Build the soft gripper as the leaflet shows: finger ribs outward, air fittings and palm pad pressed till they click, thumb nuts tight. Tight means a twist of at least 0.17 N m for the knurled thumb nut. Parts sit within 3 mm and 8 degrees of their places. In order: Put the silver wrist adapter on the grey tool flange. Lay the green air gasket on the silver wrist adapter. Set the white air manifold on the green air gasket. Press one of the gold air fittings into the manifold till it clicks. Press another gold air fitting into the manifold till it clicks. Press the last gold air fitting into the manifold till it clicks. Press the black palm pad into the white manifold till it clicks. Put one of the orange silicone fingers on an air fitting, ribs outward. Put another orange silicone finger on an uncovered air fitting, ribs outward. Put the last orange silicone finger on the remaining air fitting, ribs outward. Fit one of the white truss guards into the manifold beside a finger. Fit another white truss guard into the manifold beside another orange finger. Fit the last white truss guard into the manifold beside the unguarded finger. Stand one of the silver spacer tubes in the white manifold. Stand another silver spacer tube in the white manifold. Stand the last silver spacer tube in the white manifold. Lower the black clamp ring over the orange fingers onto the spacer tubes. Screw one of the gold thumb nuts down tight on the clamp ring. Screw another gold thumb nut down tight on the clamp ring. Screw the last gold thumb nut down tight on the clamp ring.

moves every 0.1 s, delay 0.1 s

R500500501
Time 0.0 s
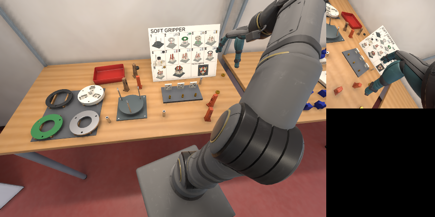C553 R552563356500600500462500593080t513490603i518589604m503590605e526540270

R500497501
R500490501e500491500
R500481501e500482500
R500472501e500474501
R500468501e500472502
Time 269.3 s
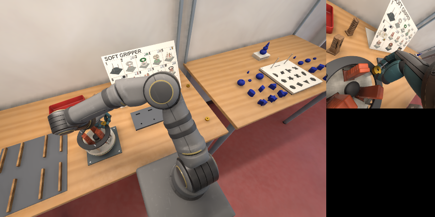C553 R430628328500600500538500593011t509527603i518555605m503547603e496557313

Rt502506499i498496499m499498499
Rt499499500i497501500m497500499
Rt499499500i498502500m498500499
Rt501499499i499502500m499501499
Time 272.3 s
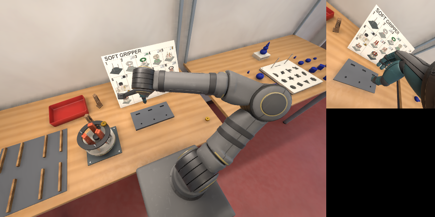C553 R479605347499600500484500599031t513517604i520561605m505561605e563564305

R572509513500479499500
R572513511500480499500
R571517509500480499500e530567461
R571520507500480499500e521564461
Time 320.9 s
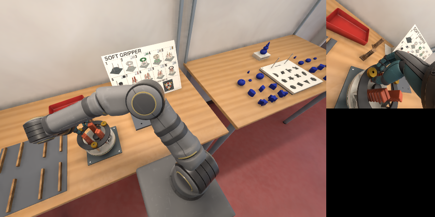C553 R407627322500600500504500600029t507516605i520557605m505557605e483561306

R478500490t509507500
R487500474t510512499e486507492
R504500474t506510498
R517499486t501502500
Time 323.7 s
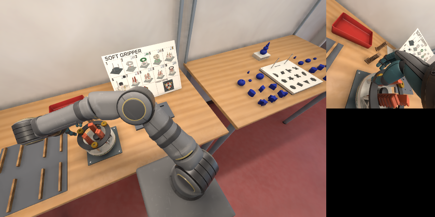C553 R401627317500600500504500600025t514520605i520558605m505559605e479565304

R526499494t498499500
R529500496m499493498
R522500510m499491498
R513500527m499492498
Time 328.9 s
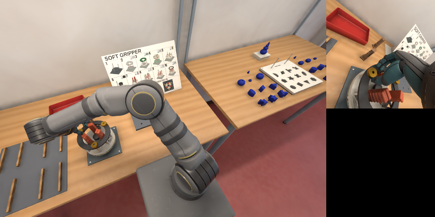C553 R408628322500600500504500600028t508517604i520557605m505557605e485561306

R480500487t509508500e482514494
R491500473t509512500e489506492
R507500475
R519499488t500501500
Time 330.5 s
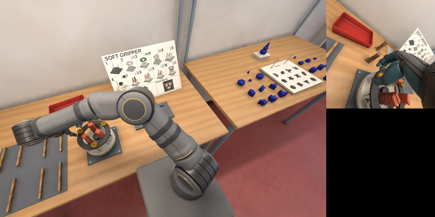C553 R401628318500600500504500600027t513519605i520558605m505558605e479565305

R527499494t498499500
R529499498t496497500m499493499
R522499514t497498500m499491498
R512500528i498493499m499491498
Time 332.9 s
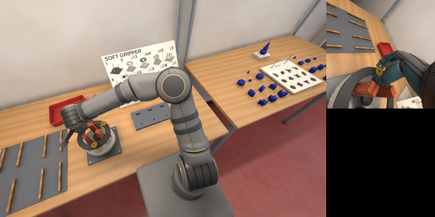C553 R406628318501600500411501546026t513520604i520559605m505558605e504558318

R500499501499493501500
hold
hold
hold
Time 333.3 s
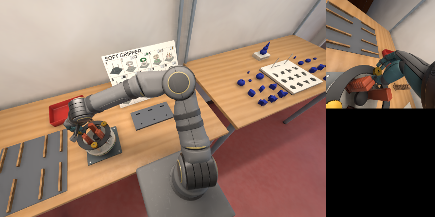C553 R406628318500600500404500530026t513520604i520559605m505558605e507561322

hold
Rt500506500i500495500m500494500
Rt500510500i500489500m500490500
Rt501506499i500498500m500498500
Rt502519494i499494498m500494497
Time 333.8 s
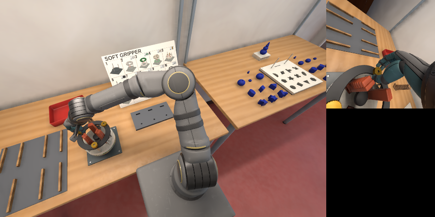C553 R406628318500600500404500530020t513522605i520555605m505554605e507561322

Rt504533484i498488494m499488492
Rt505536480i498485493m499484491
Rt505537480i498483493m499483491
Ri497482493m500483492
Rt504536481
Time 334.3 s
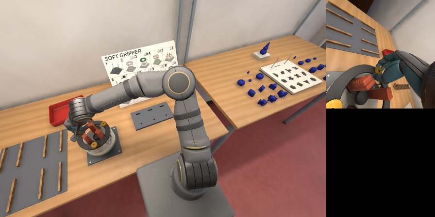C553 R406628318500600500404500530015t513525604i520554604m504553604e507561322

hold
R500499500500509500500e496495493
R500499500500521500500
R500499500500532500500
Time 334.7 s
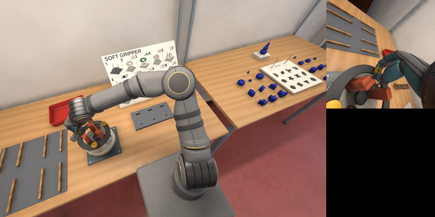C553 R406628318500600500405500531016t513525604i520553604m508554604e507561321

R500499500500538500500e480484473
R500499501501538500500
R500499502501536500500t510537480i497484493m496480490
R501499502501532500500
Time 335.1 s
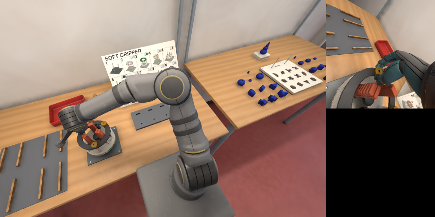C553 R406628318500600499423501564015t507526603i520552604m509555605e502556314

R502499503500528500500t515536480i497485494
R501499503500524500500m504484492
R501499503500521500500
R501499503500519500500t514536480i497483493e486506498
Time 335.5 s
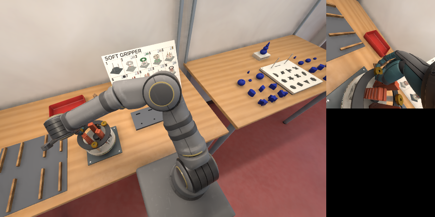C553 R406628318500600500447500585013t507526603i520553604m500552604e496555309

R499499501500517500500
R499499500500516500500
R499499500500516500500
R499499500500516500500t515537479i496482492
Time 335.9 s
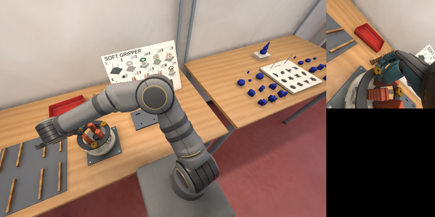C553 R406628318500600500465500594014t507526603i521553605m507552604e491557308

R499499500500516500500
R499499500500516500500
R499499500500517500500t518537479m497483491
R499499500499514500500
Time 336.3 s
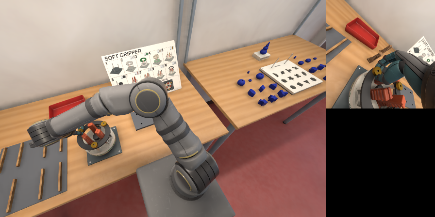C553 R406628319500600500483500598013t505526603i520553605m507552604e487559307

hold
Rt519536479i497481492m498486493
hold
Rt520536478
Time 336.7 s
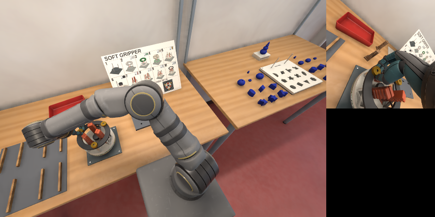C553 R407628319500600500495500600011t506527603i519553605m507549603e485560306

R496499499500500501500
Rt510534481i499483493m496488493
hold
hold
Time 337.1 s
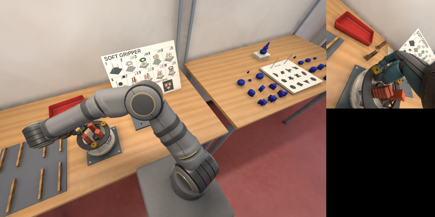C553 R407628319500600501496499600008t506529602i519553605m506548603e485560306

Rt509521492i499488496m500494497
Rt505497502i499499500m501501501
Rt501486505i499503500m501503501
Rt502484505i500504500m501502500
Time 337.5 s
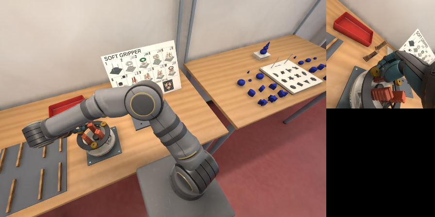C553 R407628319500600501496499600000t504543597i519550604m505547603e485560305

Rt503484505i500505500m501502500
Rt504484505i500505501m501502500
Rt506477506i500506501m501506501
Rt508475507m500507502
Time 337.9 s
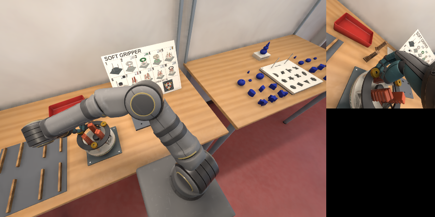C553 R406627319499600501496499600002t502538597i519555604m506550603e485560305

Rt510473507i501502500m499506501
Rt513473507m499504501
Rt517474505
Rt509494501
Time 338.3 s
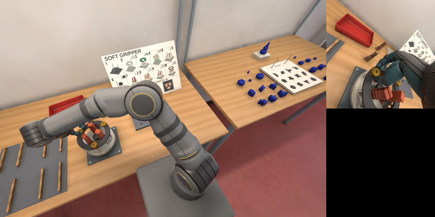C553 R406627319500600501495499600029t508517604i520559605m506557605e485560306

R501499500499495500500t501507499m500501500
R501499500499482500500t496512499
R500499500500469500500e524489509
R501499501500459500500
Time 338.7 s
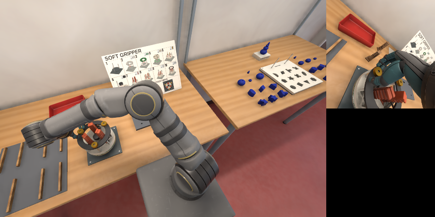C553 R406628318500600500490500599032t515514605i520559605m506559605e486560306

R501499500500455500500
R501499500500453500500
R501499500500457500500e530496516
R501499501500470501500
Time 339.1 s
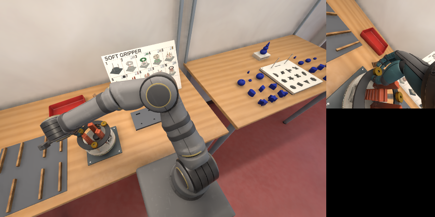C553 R406628318500600500446500584028t513519604i520559605m506559605e496556309

hold
hold
hold
hold
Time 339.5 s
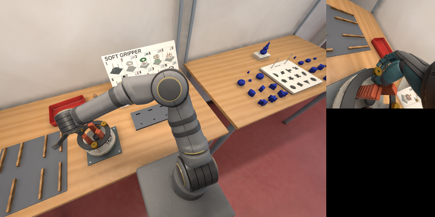C553 R406628318500600500426500567027t513519604i520559605m506559605e501555313

hold
Rt500505500i500494500m500494500
Rt500510500i500489500m500489500
Rt499510500
Rt500498500i500498500m500501500
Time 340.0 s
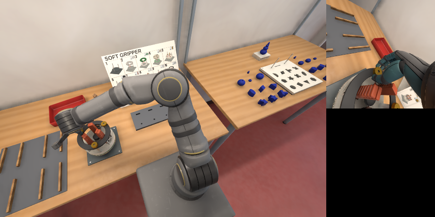C553 R406628318500600500426500567019t513522605i520553606m506554606e501556313

Rt501511496i499497498m499496497
Rt503526489i498490495m499488493
Rt505538480i497482492m499481490
Rt505537481
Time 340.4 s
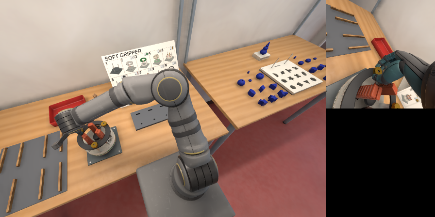C553 R406628318500600500426500567017t513524604i520553605m506554605e501556313

Ri496481493m497481491
Ri495482493
Rt504538480
R500499500500500500500t505538480
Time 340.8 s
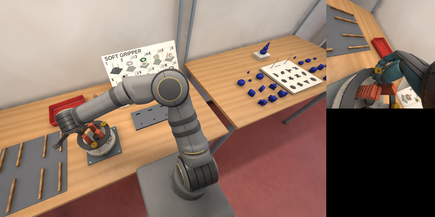C553 R406628318500600500426500567017t513523604i519553605m509553605e501556313

R501499500500509500500
R501499500500521500500
R501499501500531500500
R501499501500535500500
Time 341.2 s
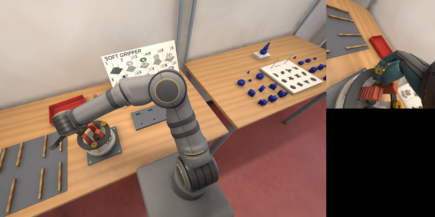C553 R406628318500600500435500576017t511524604i518553605m508553605e499555312

R501499500500533500500
R501499501500530500500t511537480i499481492m496480490
R502499501500526500500e480509495
R502499501500523500500
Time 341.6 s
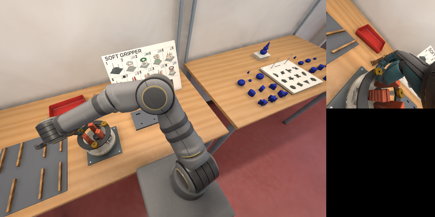C553 R406628318500600500465500594015t506525603i518552605m505553605e492556308

R501499501500520500500t515537480m502484491
R500499501500518500500i497480491m504489494
R500499501500513500500
R499499500500508500500t516536480m501487493
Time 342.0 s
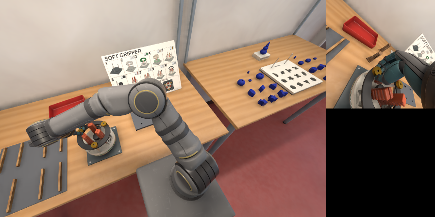C553 R406628319500600500489500599012t507526603i514553605m505549603e486559306

R497499499
Rt515534481i503479491
hold
hold
Rt511524490i502484493m499492496
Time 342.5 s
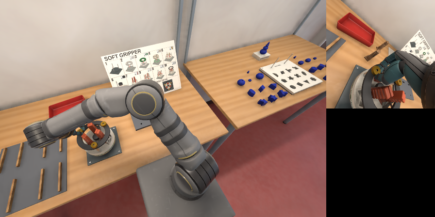C553 R407628319500600500493500600011t507527603i515552605m506548603e485560306

Rt503506498i501497499m500498499
Rt500499500i499501500m500501500
Rt500499500i499501500m500501500
Rt501499500i499501500m500501500
Rt502499500i499502500m501502500
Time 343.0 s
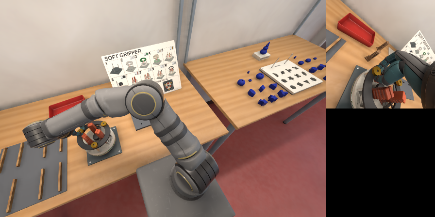C553 R406628319500600500493500600016t505524603i515555605m505551604e485560306

Rt504494500i500507500m501508500
Rt506493501i501508500m501510501
Rt507494501i503505500m500510501
Rt504498501i504500500m500505501
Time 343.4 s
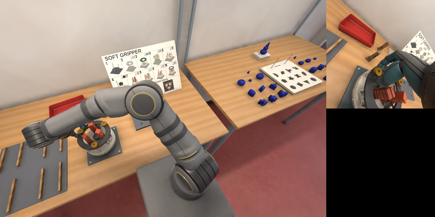C553 R406628318500600500492500600029t510518604i516562605m506559604e485560306

R501499501t502501501m500501501
hold
Rt500501500
Ri501500500
R501496501
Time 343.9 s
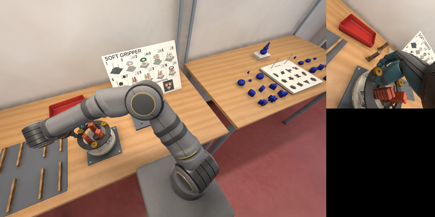C553 R406628318500600500492500600030t513518605i519560605m506561606e485560306

R501486501
R503474501
R508461501
R517455502e523481494
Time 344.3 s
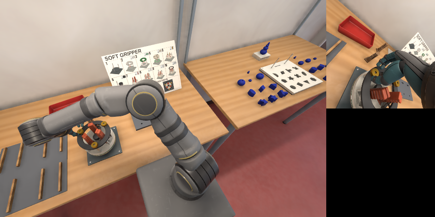C553 R406622318500600500492500600030t513518604i520561605m506561606e487558305

R532456504e536474492
R547464507e548469486
R557473508e557465474
R559482508e556467461
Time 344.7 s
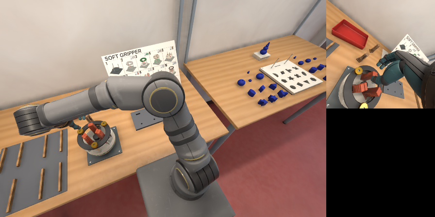C553 R416610320499600500492500600030t513518604i520561605m506561606e496551303

R550490506
R540493504
R532498503499500498500e513487423
R529499504e497497400
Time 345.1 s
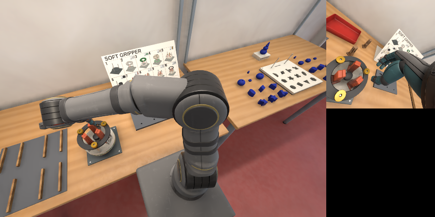C553 R431606321499600500492500600030t513518604i520561605m506561606e512542289

R532497505500500499500e496506404
R537492507e505511424
R541489507e515511448
R543489507
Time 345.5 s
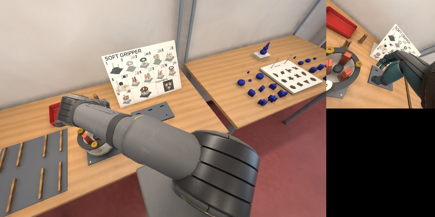C553 R444605323500600500491500600030t513518604i520561605m506561606e514542257

R541491506
R536493505
R525495504
R514497503500500500500
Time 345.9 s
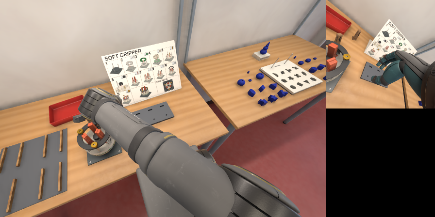C553 R455602324500600500491500600030t513518604i520561605m506561606e519544250

R506499502
hold
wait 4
R500500502
hold
